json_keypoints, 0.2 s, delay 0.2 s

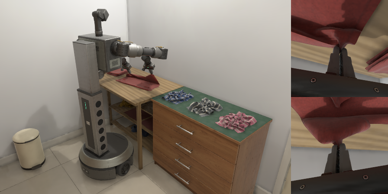R 590 -137 905, 52 8 -85, -22 98 -5, 3. L 601 193 840, 53 0 -85, 0 100 0, 3. Base. Camera -1220 -1574 1670, 70 59 -41, 64 -77 -2
{"right": {"points": [528.0, -146.2, 1007.6, 592.7, -148.5, 905.9, 587.7, -125.9, 904.8]}, "left": {"points": [538.2, 193.6, 941.8, 601.3, 205.1, 839.7, 601.3, 181.6, 839.8]}, "base": [0.0, 0.0, 0.000]}

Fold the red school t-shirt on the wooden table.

{"right": {"points": [474.8, -146.3, 995.2, 544.5, -147.1, 897.0, 540.2, -127.4, 895.9]}, "left": {"points": [515.8, 194.1, 937.3, 583.7, 205.0, 838.4, 583.8, 184.0, 838.4]}, "base": [-0.1, 0.0, 0.000]}
